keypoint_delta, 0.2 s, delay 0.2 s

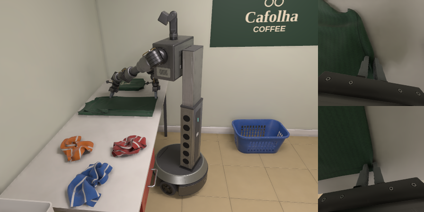R -69 909 1950, -1 100 -6, 14 6 99, 14. L -518 905 1996, -44 89 9, 39 10 92, 14. Base. Camera 1723, -2 46 89, 100 4 0

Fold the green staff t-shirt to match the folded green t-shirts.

R498503494502501507500500494 L496504494499499493504500505 B500500500
